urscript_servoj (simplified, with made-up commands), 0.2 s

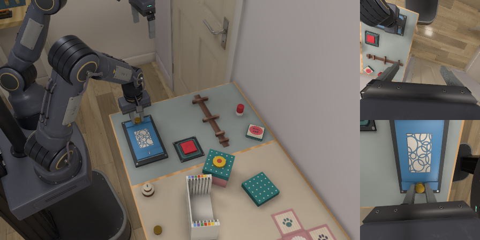R joints -24 28 -8 116 -23 44 -48, 386 -122 888, 0 0 -100, -99 13 0, 25. L joints -34 45 -4 37 -15 109 28, 521 20 1177, 0 0 -100, 0 100 0, 110. Torso joints 480. Base. Camera 101 -877 1794, 35 55 -76, 84 -54 0
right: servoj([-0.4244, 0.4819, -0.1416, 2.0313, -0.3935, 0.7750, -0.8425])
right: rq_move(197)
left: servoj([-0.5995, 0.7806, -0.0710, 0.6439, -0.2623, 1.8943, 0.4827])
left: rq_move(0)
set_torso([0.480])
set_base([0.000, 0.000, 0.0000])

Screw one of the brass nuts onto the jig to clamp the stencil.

right: servoj([-0.5174, 0.4910, -0.2558, 2.0292, -0.3184, 0.7610, -0.4153])
right: rq_move(255)
left: servoj([-0.5994, 0.7801, -0.0709, 0.6449, -0.2622, 1.8933, 0.4828])
